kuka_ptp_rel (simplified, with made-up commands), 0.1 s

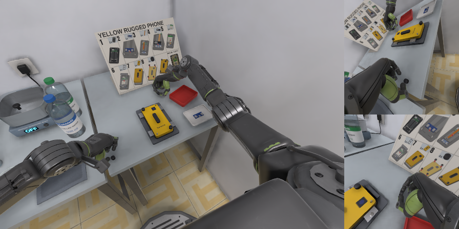R joints 58 19 -23 42 66 -71 -21, 655 -194 22, -18 39 -90, 91 42 -1, 3, tips 18 34 106, 18 58 107, 7 45 63, -10 42 56, -22 42 51. L joints 48 44 -66 124 41 -69 36, 411 77 23, 1 -1 -100, -78 62 -1, 14, tips 17 -27 107, 17 -68 108, 6 -43 74, -10 -40 66, -21 -39 59. Torso joints 362. Base. Head -23 49. Camera 95 -31 537, 60 -26 -76, -39 -92 0

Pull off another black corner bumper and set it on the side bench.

R: PTP_REL {A1 -2.03, A2 1.99, A3 -1.00, A4 7.45, A5 -2.31, A6 -0.76, A7 3.66}
R: GRIP(0.0)
L: GRIP(13.7)
